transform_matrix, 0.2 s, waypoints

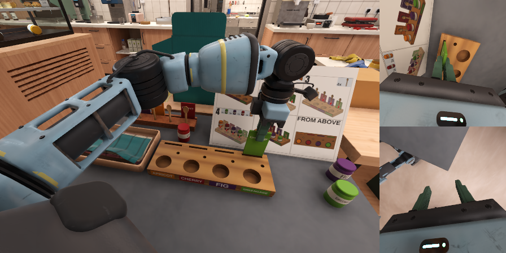R 358 -330 164, 1 0 -100, 91 -41 1, 60. L 608 120 118, -1 0 -100, -88 -48 1, 5. Base. Head 40 38. Camera 217 56 418, 60 51 -62, 64 -77 0
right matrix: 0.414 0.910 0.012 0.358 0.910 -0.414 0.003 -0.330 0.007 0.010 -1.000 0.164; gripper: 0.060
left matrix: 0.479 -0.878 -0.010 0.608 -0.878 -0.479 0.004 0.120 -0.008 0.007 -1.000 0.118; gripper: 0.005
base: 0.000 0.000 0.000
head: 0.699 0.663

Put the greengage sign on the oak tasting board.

right matrix: 0.414 0.910 0.012 0.358 0.910 -0.414 0.003 -0.330 0.007 0.010 -1.000 0.165
left matrix: 0.479 -0.878 -0.010 0.607 -0.878 -0.479 0.004 0.120 -0.008 0.007 -1.000 0.112; gripper: 0.000
